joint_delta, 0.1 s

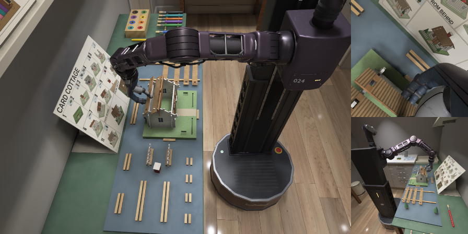R joints -46 126 -86 80 46 66 154, 90 -577 142, 2 73 -68, -6 -68 -73, 22, tips 12 22 104, 20 55 105, 6 56 106, -9 36 47, -18 35 43. Torso joints 693. Base. Camera 740 -430 877, -60 -4 -80, 0 100 -5

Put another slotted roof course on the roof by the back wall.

R500500503504501495498485t502512497i499494499m500495499r500500500l500500500 B500500500
